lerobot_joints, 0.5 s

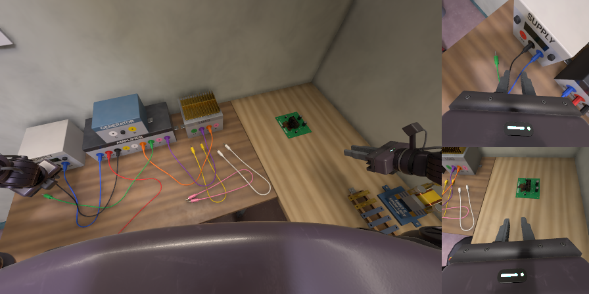R joints 25 121 -75 119 7 18 80, 386 -454 987, 65 30 -70, 43 -90 0, 24. L joints 45 96 -78 102 -43 -29 150, 380 599 883, 26 42 -87, 85 -52 0, 24. Torso joints 780. Base. Camera 121 -4 1476, 53 -3 -85, -6 -100 0
{"right_j1.pos": 24.9, "right_j2.pos": 120.9, "right_j3.pos": -74.7, "right_j4.pos": 119.0, "right_j5.pos": 7.3, "right_j6.pos": 17.9, "right_j7.pos": 80.0, "right_grip.pos": 22, "left_j1.pos": 45.3, "left_j2.pos": 95.9, "left_j3.pos": -77.7, "left_j4.pos": 101.8, "left_j5.pos": -43.1, "left_j6.pos": -28.6, "left_j7.pos": 150.3, "left_grip.pos": 22, "t1.pos": 780.0, "forward.pos": 0.0, "left.pos": 0.0, "turn_left.pos": 0.0}

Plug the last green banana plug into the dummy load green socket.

{"right_j1.pos": 24.9, "right_j2.pos": 120.9, "right_j3.pos": -74.6, "right_j4.pos": 119.0, "right_j5.pos": 7.2, "right_j6.pos": 17.9, "right_j7.pos": 80.0, "right_grip.pos": 22, "left_j1.pos": 47.5, "left_j2.pos": 92.4, "left_j3.pos": -86.7, "left_j4.pos": 88.8, "left_j5.pos": -38.2, "left_j6.pos": -24.9, "left_j7.pos": 154.2, "left_grip.pos": 22, "t1.pos": 779.7, "forward.pos": 0.1, "left.pos": 0.0, "turn_left.pos": 0.0}
